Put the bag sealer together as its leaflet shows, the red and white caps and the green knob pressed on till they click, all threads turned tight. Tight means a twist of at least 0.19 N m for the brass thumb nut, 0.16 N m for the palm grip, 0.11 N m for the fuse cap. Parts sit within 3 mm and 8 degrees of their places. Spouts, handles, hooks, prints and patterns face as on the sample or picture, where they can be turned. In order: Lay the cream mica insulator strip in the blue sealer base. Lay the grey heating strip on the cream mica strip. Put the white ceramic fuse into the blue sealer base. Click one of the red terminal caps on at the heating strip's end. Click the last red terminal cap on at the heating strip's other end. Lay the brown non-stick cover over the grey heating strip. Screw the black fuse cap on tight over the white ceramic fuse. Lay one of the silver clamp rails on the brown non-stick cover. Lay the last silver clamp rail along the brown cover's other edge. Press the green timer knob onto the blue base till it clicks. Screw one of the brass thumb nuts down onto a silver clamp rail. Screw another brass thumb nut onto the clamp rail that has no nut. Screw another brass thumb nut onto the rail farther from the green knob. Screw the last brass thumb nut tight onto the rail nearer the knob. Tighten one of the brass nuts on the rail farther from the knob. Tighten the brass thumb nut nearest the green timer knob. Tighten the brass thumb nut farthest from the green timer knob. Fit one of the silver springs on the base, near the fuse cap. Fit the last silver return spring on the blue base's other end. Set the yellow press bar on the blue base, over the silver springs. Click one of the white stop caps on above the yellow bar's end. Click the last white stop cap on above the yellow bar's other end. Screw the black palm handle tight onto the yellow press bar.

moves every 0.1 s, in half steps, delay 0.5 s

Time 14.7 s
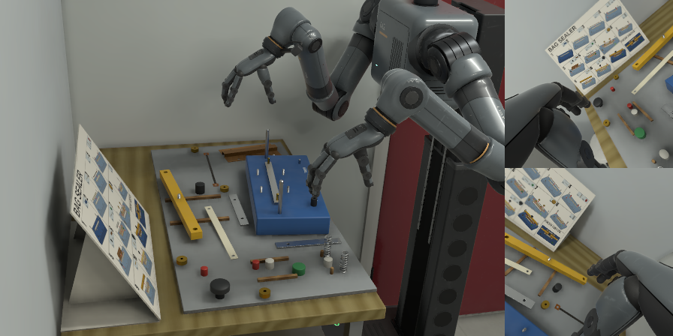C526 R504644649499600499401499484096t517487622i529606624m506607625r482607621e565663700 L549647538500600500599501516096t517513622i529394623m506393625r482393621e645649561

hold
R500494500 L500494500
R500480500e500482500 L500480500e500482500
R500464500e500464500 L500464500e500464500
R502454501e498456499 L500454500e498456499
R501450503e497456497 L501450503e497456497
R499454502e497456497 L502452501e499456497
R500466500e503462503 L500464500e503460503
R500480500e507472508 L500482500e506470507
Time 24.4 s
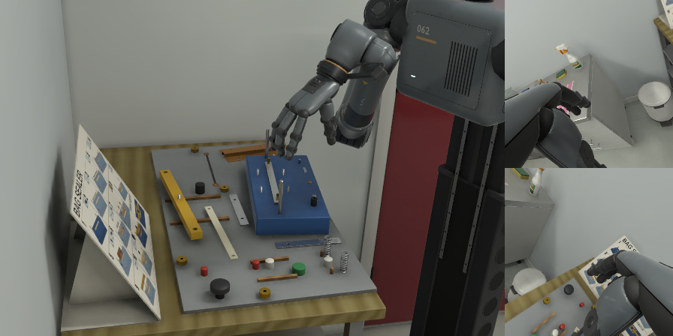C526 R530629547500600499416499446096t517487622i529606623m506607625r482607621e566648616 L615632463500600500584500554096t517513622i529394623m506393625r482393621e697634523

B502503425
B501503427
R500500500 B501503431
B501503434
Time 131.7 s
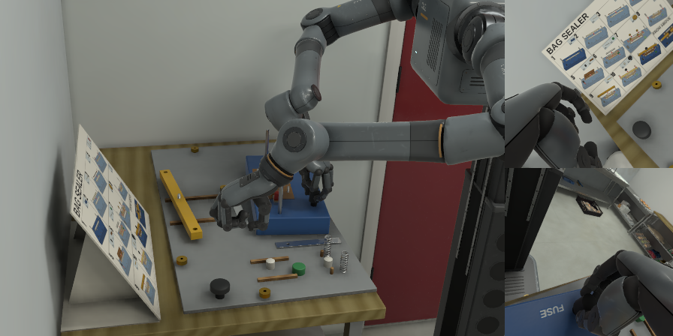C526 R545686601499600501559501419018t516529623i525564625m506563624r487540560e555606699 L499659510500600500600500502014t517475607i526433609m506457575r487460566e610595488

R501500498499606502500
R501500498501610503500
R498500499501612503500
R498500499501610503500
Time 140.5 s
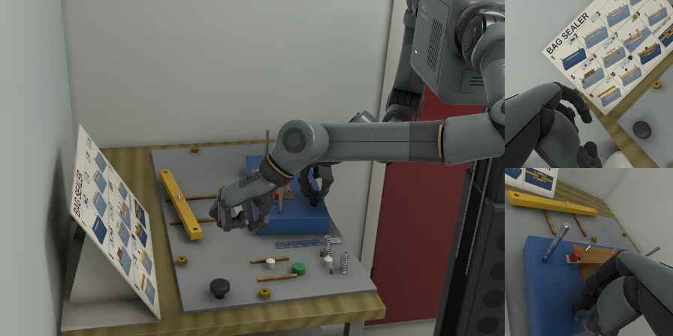C526 R545686601499600500421500561019t517528624i525564625m506564624r486543556e609650664 L499659510500600500600500502014t517475607i526433609m506457575r487460566e609596488

R500498500498390499500m500501500r500499505e419426591
R500498500498390499500r500498506
R500498500498390499500r500498506
R500498500499394497500r500499505e377382519
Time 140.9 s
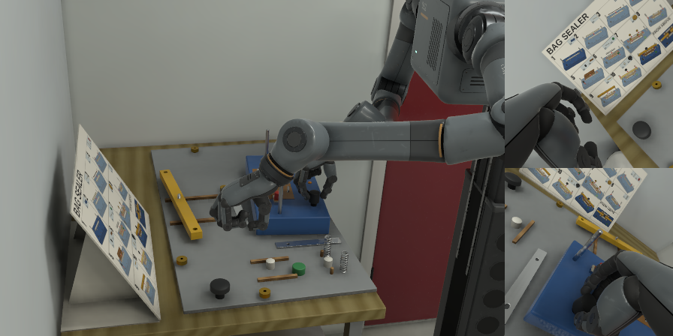C526 R545687601500600500400500492025t517526624i525567625m506567624r486543556e602647688 L499658510500600500600500502014t517475607i526433609m506457575r487460566e609595488

R497498501499404497500r500500504
R496498500498416499500
R496498500499420497500
R497498501501420498500e432434441
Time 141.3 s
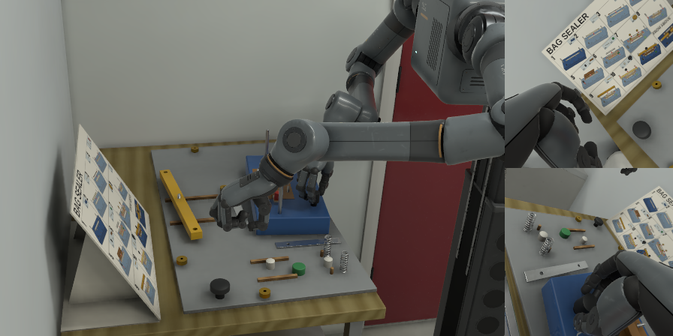C526 R545687601499600500440500420028t517525624i525569625m506568624r487541561e585632707 L499659510500600500600500502014t517475607i526433609m506457575r487460566e609596488

R498498499500418500500
R502498496501408498500
R501496498501396498500
R500496496501394498500
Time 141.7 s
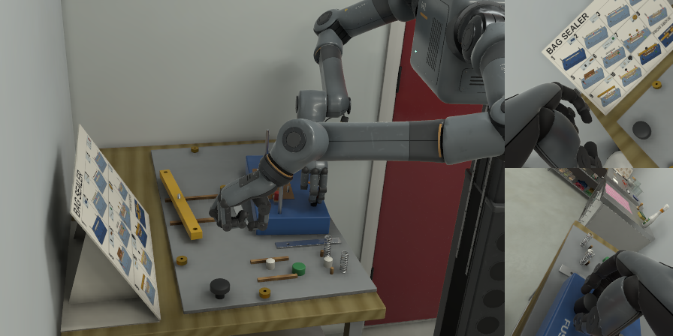C526 R545687601499600500509500400028t517525624i526569625m506569624r487540566e561608707 L498659510500600500600500502014t517475607i526433609m506457575r487460566e610595488

R500498496501396498500
R502498496501398498500e484498405
R501498498502400501500
R501498498502418501500
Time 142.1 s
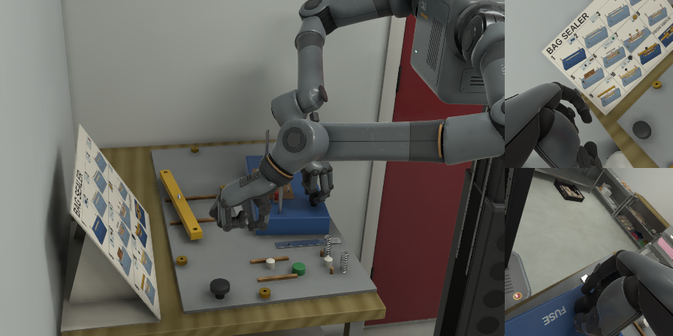C526 R545687602498600500566501425028t517525624i526569625m506569624r487540566e550599694 L499659510500600500600500502014t517475607i526433609m506457575r487460566e609595488

R501498498503442499500
R500498500502468501500
R500500500
hold
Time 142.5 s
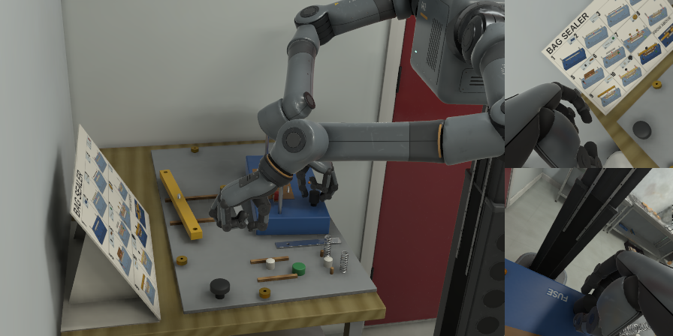C526 R545687602499600499600501494028t517525624i526569625m506569624r487540566e546601675 L498659510500600500600500502014t517475607i526433609m506457575r487460566e609595488

hold
hold
hold
hold
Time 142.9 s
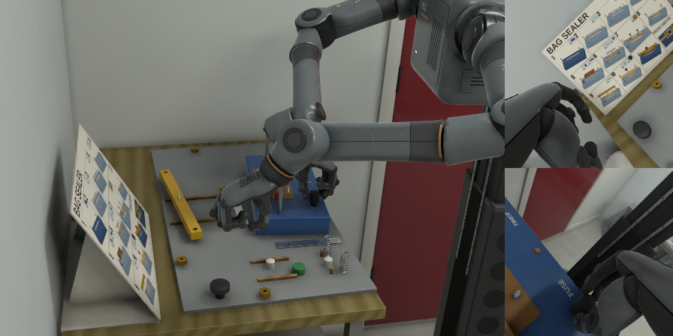C526 R545687601499600499592501539028t517525624i526569625m506569624r487540566e545600664 L499659510500600500600500502014t517475607i526433609m506457575r487460566e610595488

R501500498
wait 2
R499500502500502500500t500502500i500497500m500498500
Rt500507500i499494500m500493500
R500500500500504500500t500510500i499493500m500490500
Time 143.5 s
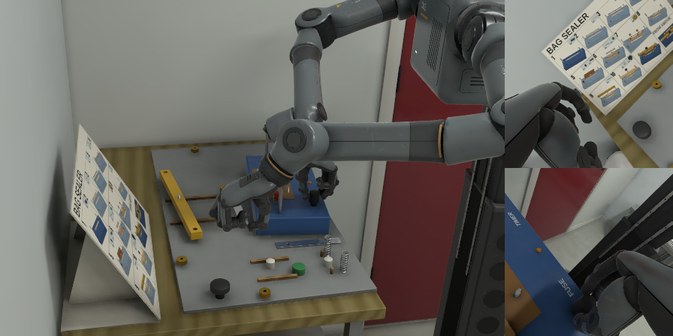C526 R545687601499600499592501540028t517525624i526569625m506569624r487540566e545600664 L499659510500600500600500502014t517475607i526433609m506457575r487460566e609595488

R500500500500514500500t500504500i499493500m500495500e498496505
R502500501500550500500t500504499i500496499m500498499
R502500501500588500500t501514496i499492497m500494497r500500498
R499502502498606499500t503524491i499488495m500490495r500500497e508504589
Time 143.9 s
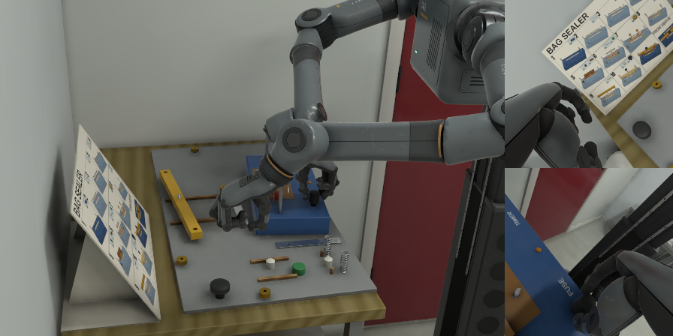C526 R545687601499600500592501539026t517525624i525568625m506568625r487540566e545600664 L499659510500600500600500502014t517475607i526433609m506457575r487460566e609595488

R499500502498608499500
R502500501500608500500t503524491i499488496m500489495r500500497
R502500501500608500500t503524491i499486495r500500497e522486591
R502500501500596500500t504524491
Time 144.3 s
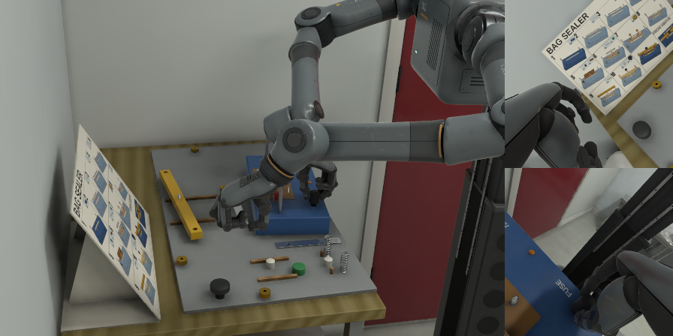C526 R545687601499600500598501522019t517528624i525563626m506563625r487540566e545600668 L499659510500600500600500502014t517475607i526433609m506457575r487460566e609596488

R500500500500584500500r500500497
R500500500499578502500
R503500499497576501500e546538554
R503498499498574499500r500501498
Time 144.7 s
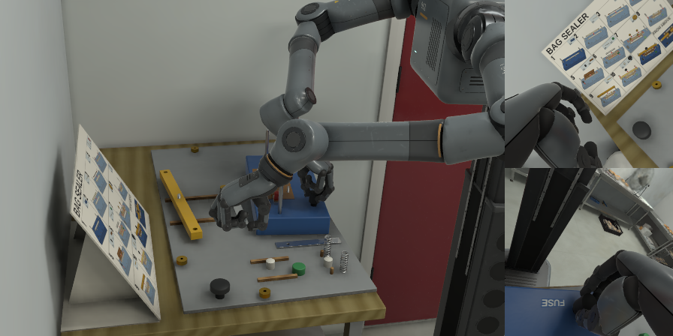C526 R545687601499600501576501436016t516530623i525563625m506563624r487541563e549600692 L498659510500600500600500502014t517475607i526433609m506457575r487460566e609595488

R503498499500566500500
R501498498499544502500
R501498498499528502500i499487496r500501498
R501498498500528500500
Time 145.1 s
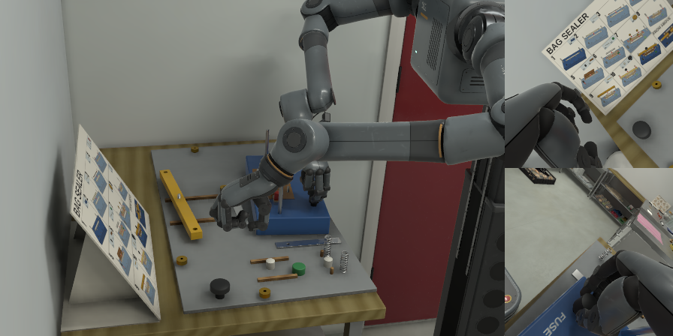C526 R545687601499600501523501403016t516530623i525563625m506563624r487541559e556601704 L499659510500600500600500502014t517475607i526433609m506457575r487460566e610595488

R501498498500532500500
R501498498502534501500
R501498498502534501500
R501498498500536500500
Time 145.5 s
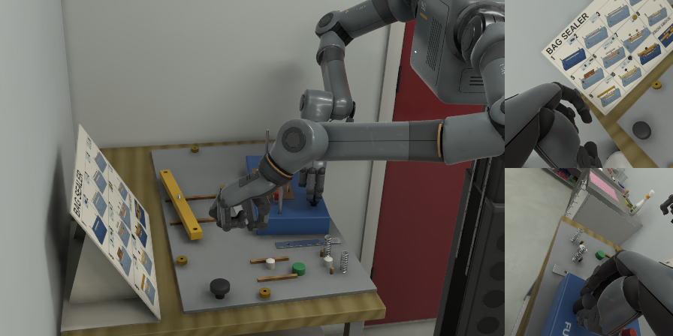C526 R545687601500600500482500402016t516530623i525563625m506563624r487542558e567614710 L499659510500600500600500502014t517475607i526433609m506457575r487460566e609595488

R500498500499536502500
R500498500501534503500t507524491r500501500
R498498499502534501500
R498498499500536500500
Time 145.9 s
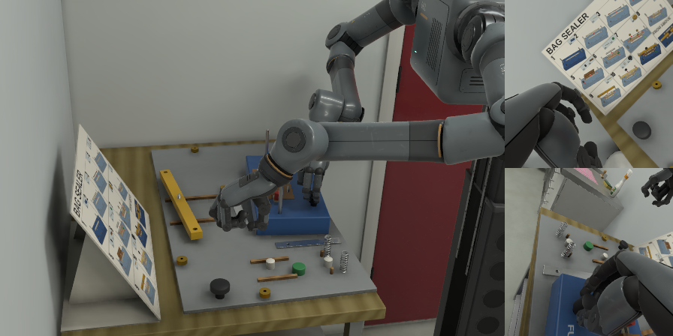C526 R545687601500600500461500408016t516530623i525563625m506563624r486542556e574621710 L498659510500600500600500502014t517475607i526433609m506457575r487460566e609595488

R500498500500532500500
R500498500500522500500
R500498500500516500500
R500498500502514501500t509525491
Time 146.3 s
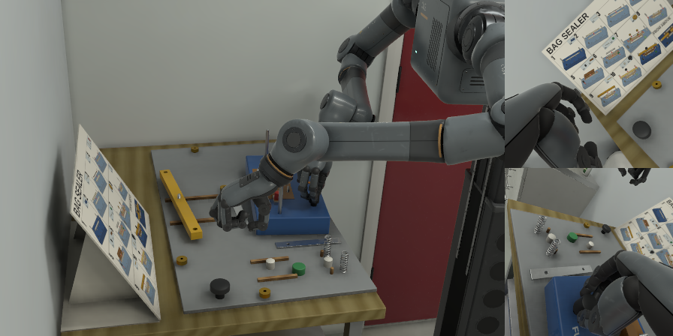C526 R545687601500600499438499421016t514530623i525562625m506563624r486543556e582629708 L499659510500600500600500502014t517475607i526433609m506457575r487460566e610595488

R500498500502512501500
R500498500500512500500
R500498500500512500500
R500500500500498500500
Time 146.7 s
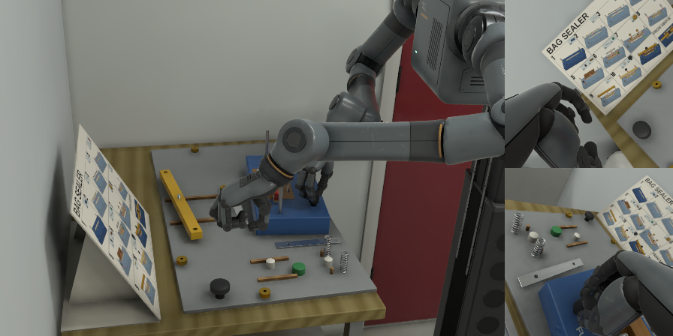C526 R545687601500600499423500437016t514530623i525562625m506563624r486543556e588635704 L499659510500600500600500502014t517475607i526433609m506457575r487460566e610595488

R500500500500494500500
hold
Rt510525491m500488495
hold
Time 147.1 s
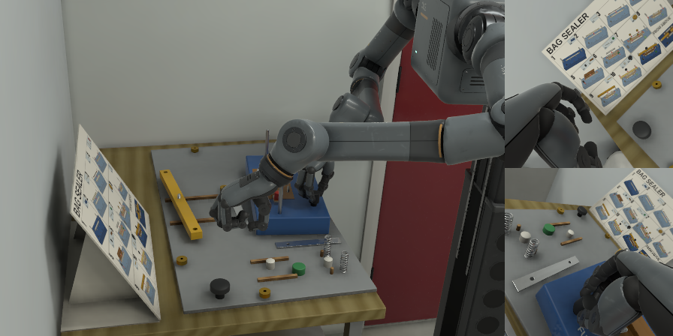C526 R545687601500600499417500444016t514530623i525562625m506563624r486543556e590637702 L499659510500600500600500502014t517475607i526433609m506457575r487460566e610595488

Rt509522493i499490497m500490496 Lt500502500i500498500
Rt504509498i500496499m500496499 Lt500507500i501493500
Rt500499500i500501500m500501500 Lt500508500i501492500
Rt500499500i500501500m500501500
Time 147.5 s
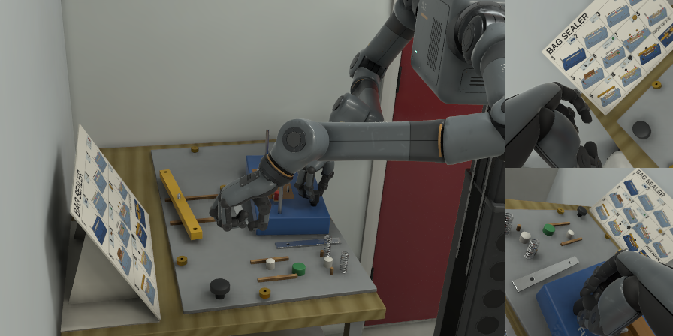C526 R545687601500600499418499443016t515530623i525562625m506563624r486543556e590637703 L499659510500600500600500502014t517475607i526433609m506457575r487460566e609595488

Rt500499500i500502500m500502500
Rt500499500i500502500m500502500
Rt500496500i500505500m500504500
Rt502495500i501506500m500505500r500499504
Rt502497500m500503500r500499505
Rt502499500i500502500r500499505
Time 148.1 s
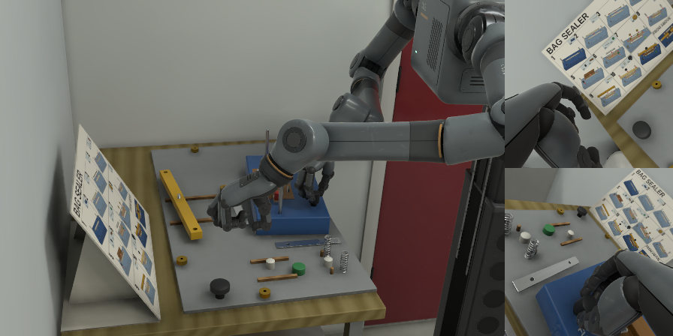C526 R545687601500600499418499443020t514528623i525564625m506565625r486543556e590637703 L499659510500600500600500502026t517483607i527424609m506457575r487460566e609595488

Rr500499505
Rr500499505
Rr500499504
Rr500499503
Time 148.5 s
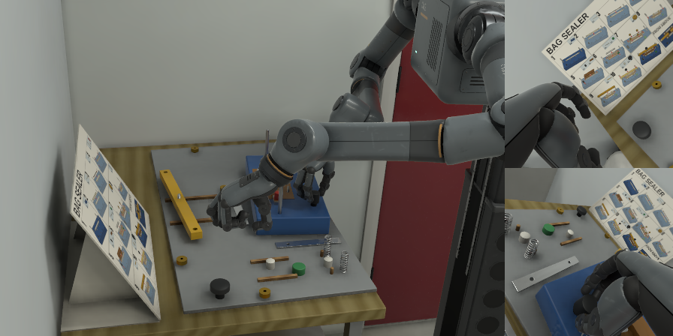C526 R545687601500600499418499443029t515524623i525569625m506569625r487543558e590637703 L499659510500600500600500502026t517483607i527424609m506457575r487460566e609595488

R500498500
R500488500 L506504511502498501500
R499472502 L514508528504496500500
R492452512500504500500 L527516552507494499500
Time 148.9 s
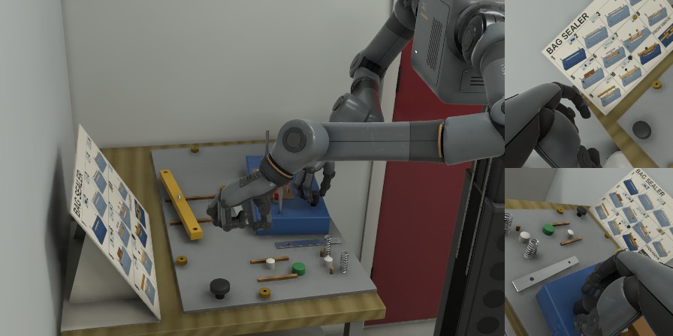C526 R545687601500600499418499443030t516524623i526570625m506569625r487541565e590637702 L499659510500600500600500502026t517483607i527424609m506457575r487460566e609595488

R483434523500510500500 L536524571509492500500
R467434540500516500500 L543530583512490499500
R453444555500522500500e490478526 L545534589512490499500
R445454567502524501500e492474532 L545536589512490499500
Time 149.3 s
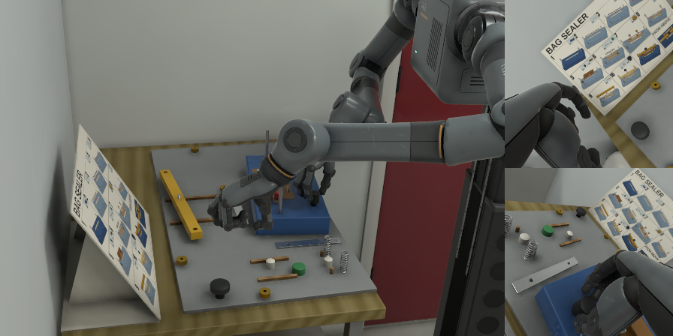C526 R545685601500600499418499443030t516524623i526570625m506569625r487540567e590637703 L499659512500600501600500503026t517483607i527424609m506457575r487460566e610596488

R441462572502526501500e498476530 L544536588512488499500
R439468571500526500500 L544538588513488499500
R438472573500526500500 L544542586513490501500
R438476573502526501500 L545544584513490501500
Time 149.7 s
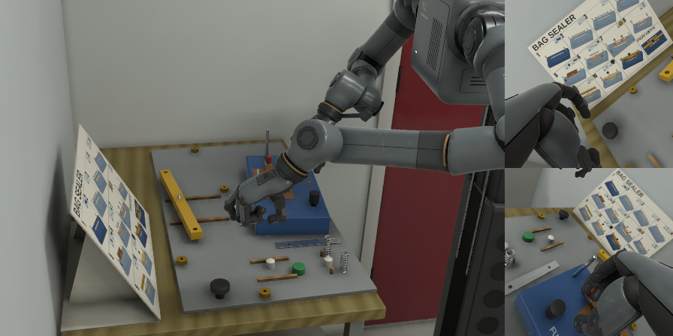C526 R540672607500600499413499451030t516524623i526570625m506569625r487540567e589634705 L508665528500600509600499509026t517483607i527424609m506457575r487460566e614602489

R437478575502526501500 L544546586513490501500
R437482575500524500500 L543550583511490500500e526556549
R438486573500524500500 L542552581511490500500e527550552
R448492562502522501500 L540560577513490501500e532548556
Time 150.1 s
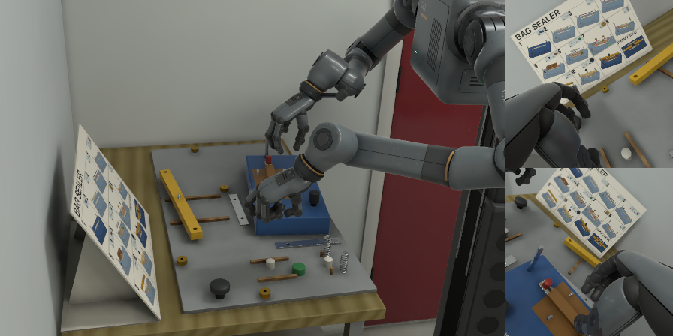C526 R525663625500600499404499472030t516524623i526570625m506569625r487540567e588628714 L519675550499598519598497519026t517483607i527424609m506457575r487460566e620618497

R461498546502516501500 L536568571513490501500e533546559
R479502526500508500500 L528566550508492501500e524534548
L518556528506496501500
R500500500 L508536512
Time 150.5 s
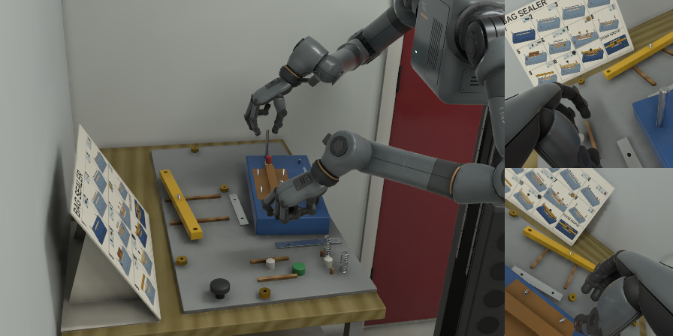C526 R513659640500600499401500488030t516524623i526570625m506569625r487540567e589625717 L527684566497596526597496525026t517483607i527424609m506457575r487460566e625628505

hold
hold
hold
L500514500499498502500
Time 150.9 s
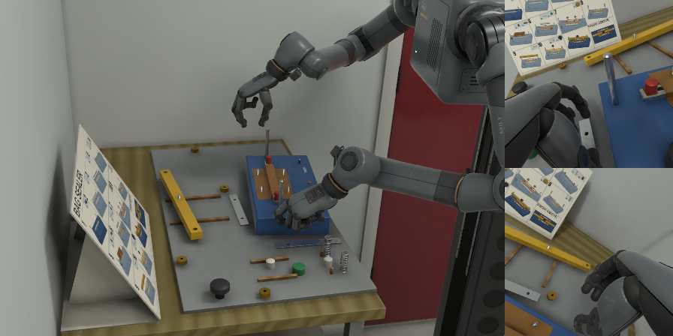C526 R506659648500600499400500498030t516524623i526570625m506569625r487540567e588622719 L534699580494594533595494531026t517483607i527424609m506457575r487460566e632638518

L497528501
L497532501
L498528499
L501520498
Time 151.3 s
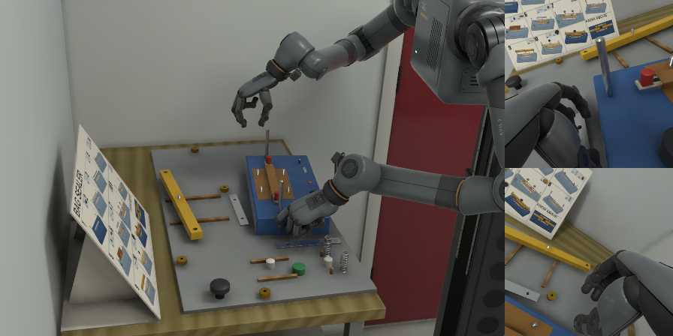C526 R506659648500600500400500498030t516524623i526570625m506569625r487540567e588622719 L535701580494594534595494531026t517483607i527424609m506457575r487460566e632638519

L501510498
L501504492
L503502484
L505500478
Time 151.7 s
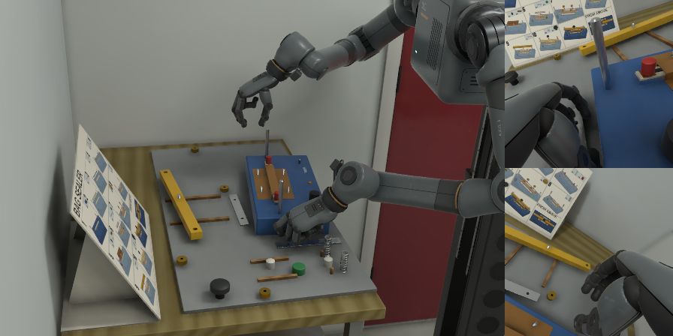C526 R506659648500600500400500498030t516524623i526570625m506569625r487540567e588623719 L534707581494594534595495532026t517483607i527424609m506457575r487460566e632640521

L504500476
L504500476
L505500480
L502498490
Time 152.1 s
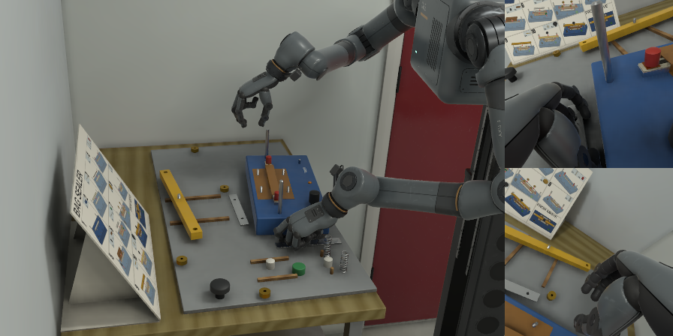C526 R506659648500600499400500498030t516524623i526570625m506569625r487540567e588623719 L534709579493594534595495532026t517483607i527424609m506457575r487460566e633640522

L499494502t500500501
hold
hold
hold
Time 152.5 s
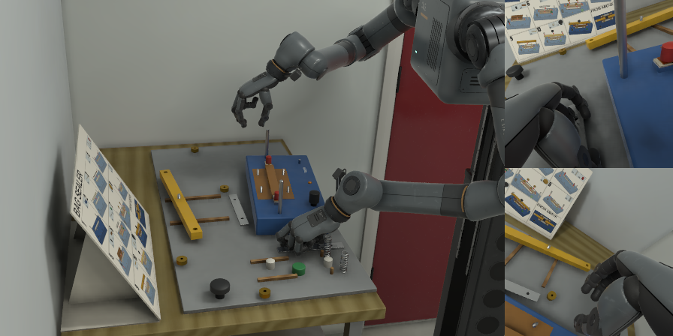C526 R506659648500600499400500498030t516524623i526570625m506569625r487540567e588623719 L535709574493594534595495532026t517483607i527424609m506457575r487460566e634638519

R498500514 L500486500498502499500t500494500i499505500e494494489
R494498532 L500470500498506499500t500494499e489486475
R490498557 L500452500494522499500i499505500
R485496577e527462541 L500440500492540499500i499505500
